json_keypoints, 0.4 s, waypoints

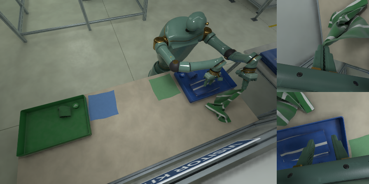R 582 0 232, 25 0 -97, 1 -100 0, 40. L 724 167 323, 60 -6 -80, -74 34 -58, 2. Base. Camera 880 -745 1094, -42 18 -89, 33 94 4
{"right": {"points": [551.0, 0.4, 348.3, 581.2, 30.2, 232.2, 581.9, -29.4, 232.4]}, "left": {"points": [651.8, 174.0, 418.2, 715.8, 170.6, 316.2, 732.1, 163.3, 329.0]}, "base": [0.0, 0.0, 0.000]}

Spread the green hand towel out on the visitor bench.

{"right": {"points": [550.7, 0.4, 349.4, 580.9, 30.6, 233.3, 581.6, -29.9, 233.5]}, "left": {"points": [637.6, 160.5, 463.5, 708.4, 160.0, 366.1, 723.5, 158.3, 379.1]}, "base": [0.0, 0.4, 0.000]}
